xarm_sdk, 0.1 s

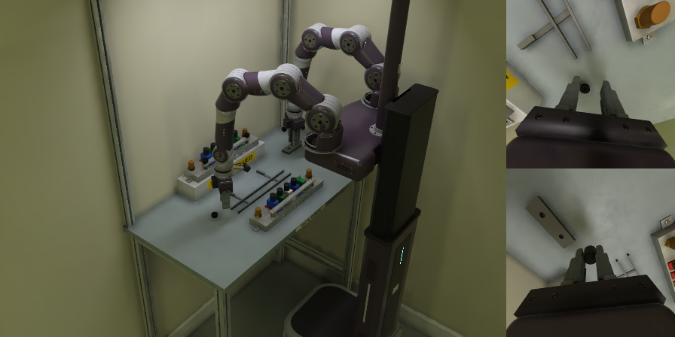R 422 -167 96, 0 0 -100, -91 41 0, 22. L 384 319 73, 0 0 -100, -78 63 0, 39. Base. Camera -790 1575 1382, 53 -64 -56, -77 -64 0
right.set_servo_cartesian([422.5, -167.0, 96.2, 179.9, -0.1, -113.9])
right.set_gripper_position(203)
left.set_servo_cartesian([384.3, 319.3, 72.7, -180.0, -0.1, -129.0])
left.set_gripper_position(356)
base.move(0.0, 0.0, 0.0)

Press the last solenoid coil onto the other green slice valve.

right.set_servo_cartesian([388.8, -129.0, 105.4, 179.5, -0.3, -114.9])
right.set_gripper_position(0)
left.set_servo_cartesian([408.3, 343.7, 53.4, -179.9, 0.2, -121.0])
base.move(0.1, 0.1, 0.0)
